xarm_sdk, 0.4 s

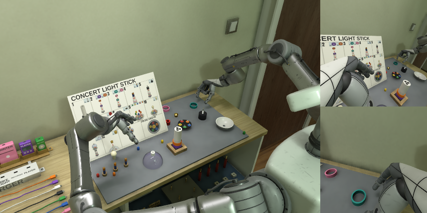R 794 -332 55, 3 50 -87, 100 -7 -1, 33, tips 13 17 134, 16 84 136, 7 47 80, -11 43 71. L 626 214 215, -29 -65 -71, -91 41 -1, 104, tips 9 10 133, 25 -112 135, 6 -113 135, -11 -113 131. Base. Camera -137 686 986, 64 -50 -59, -60 -80 3
right.set_servo_cartesian([793.6, -331.8, 55.5, -179.6, -29.9, 85.9])
right.set_gripper_position(271)
right.move_thumb(13.0, 16.5, 134.0)
right.move_index(16.3, 84.4, 135.5)
right.move_middle(6.6, 47.3, 79.8)
right.move_ring(-10.5, 43.3, 70.9)
left.set_servo_cartesian([626.1, 214.1, 215.4, -179.6, -44.9, -114.6])
left.set_gripper_position(850)
left.move_thumb(8.8, 10.0, 133.1)
left.move_index(24.9, -112.4, 134.9)
left.move_middle(6.5, -112.7, 135.3)
left.move_ring(-11.3, -113.3, 131.3)
base.move(0.0, 0.0, 0.0)

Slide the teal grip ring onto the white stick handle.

right.set_servo_cartesian([792.5, -330.6, 45.9, -180.0, -29.9, 85.8])
right.set_gripper_position(272)
right.move_thumb(13.5, 16.6, 134.0)
right.move_index(16.4, 84.0, 135.5)
right.move_middle(6.7, 47.4, 79.5)
right.move_ring(-10.5, 43.2, 70.3)
left.set_servo_cartesian([625.3, 214.9, 215.7, -179.6, -45.0, -114.7])
left.move_middle(6.5, -112.6, 135.3)
